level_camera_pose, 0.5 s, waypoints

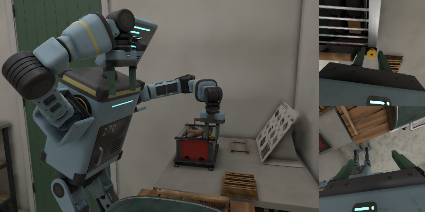R -118 91 823, 0 100 0, -41 0 -91, 110. L 249 372 1200, 0 100 0, 90 0 -44, 36. Base. Camera 532, 0 18 98, 100 2 0
R471523456500600500459500409110 L562593550500600500590500456036 B500500500

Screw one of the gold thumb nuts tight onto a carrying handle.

R470523456500600500459500409110 L562593550500600500597500476000
